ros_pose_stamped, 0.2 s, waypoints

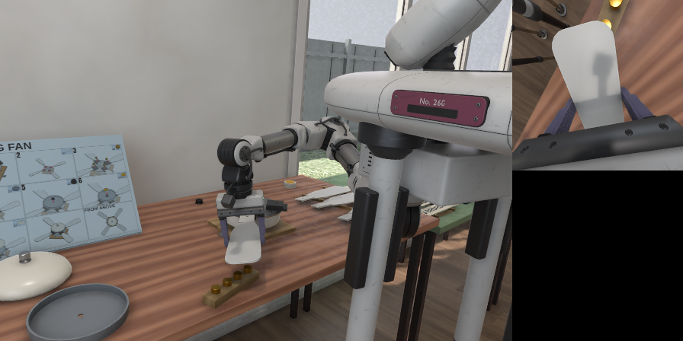R 456 246 83, -6 -12 -99, 42 90 -13, 78. Base. Camera -338 590 490, 88 -41 -25, -41 -91 4
pose: {position: {x: 0.4558, y: 0.2460, z: 0.0826}, orientation: {x: -0.219, y: -0.974, z: 0.065, w: 0.014}}
gripper: {position: 0.0783}
base: {forward: 0.0000, left: 0.0000, turn_left: 0.000}

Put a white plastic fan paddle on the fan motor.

pose: {position: {x: 0.4567, y: 0.2433, z: 0.0836}, orientation: {x: -0.223, y: -0.973, z: 0.065, w: 0.014}}
gripper: {position: 0.0683}
base: {forward: 0.0000, left: -0.0002, turn_left: 0.000}
